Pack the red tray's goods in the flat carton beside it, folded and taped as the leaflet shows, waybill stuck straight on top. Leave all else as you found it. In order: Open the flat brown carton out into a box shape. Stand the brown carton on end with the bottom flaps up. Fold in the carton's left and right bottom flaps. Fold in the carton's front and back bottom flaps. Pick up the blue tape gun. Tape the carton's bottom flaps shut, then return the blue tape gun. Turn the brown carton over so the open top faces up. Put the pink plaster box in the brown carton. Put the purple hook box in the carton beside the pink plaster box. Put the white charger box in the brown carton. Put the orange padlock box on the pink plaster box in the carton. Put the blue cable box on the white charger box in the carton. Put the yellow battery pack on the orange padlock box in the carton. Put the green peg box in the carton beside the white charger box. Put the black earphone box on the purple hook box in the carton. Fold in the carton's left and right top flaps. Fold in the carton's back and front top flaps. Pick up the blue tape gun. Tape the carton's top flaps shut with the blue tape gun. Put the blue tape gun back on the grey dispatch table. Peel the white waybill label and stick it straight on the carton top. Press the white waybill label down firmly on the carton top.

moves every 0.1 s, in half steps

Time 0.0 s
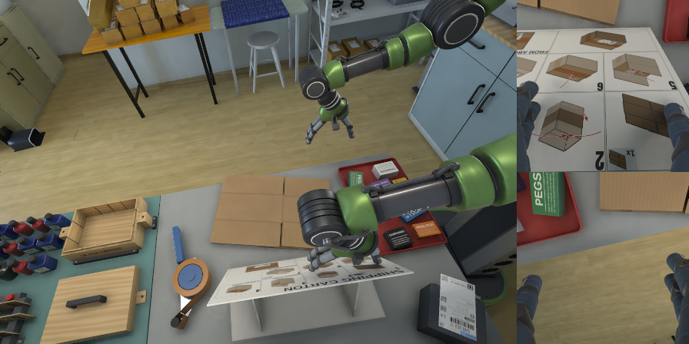C552 R547667410501600500400501499126t500425646i512574647m488574647e610581416 L535655299500600500600500501126t500575645i512426647m488426647e597566305

R504498501t500501500i500499500m500499500 L506496500t500499500i500501500m500501500
R501498503499502502500t500509500i500491500m500491500 L504498508501500503500t500491500i500509500m500509500
R501498504499506504500t500512500i500488500m500488500 L502502520502502505500t500488500i500512500m500512500
R497500509498514506500t500511500i500489500m500489500 L498510544507506509500t500489500i500511500m500511500
R495502515497524509500t500510499i500490499m500490499 L494518566510508514500t500489500i500511500m500511500
R495504521494536511500t500511500i500489500m500489500 L494524585517508519500t500489500i500511500m500511500
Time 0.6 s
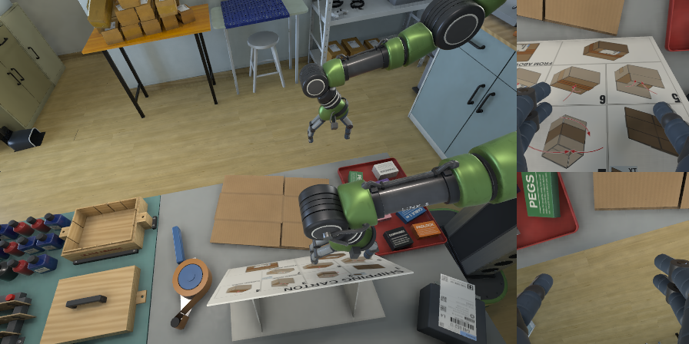C552 R546667411498600499400498506104t500438646i512560647m488560647e611582417 L533657305496600503600504498105t500562646i512439647m488439647e599569307

R498504529492548512500t500511500i500489500m500489500 L498532597523508525500t500489500i500511500m500511500
R502502537488560511500t500512500i500488500m500488500 L503534594530506529500t500489500i500511500m500511500
R509500541486570510500t500511500i500489500m500489500 L512534589534504531500t500489500i500511500m500511500
R517494542483576507500t500511500i500489500m500489500 L522528576538500532500t500489500i500511500m500511500
R526492541480578504500t500511500i500488500m500488500 L531520564540498531500t500489500i500512500m500512500
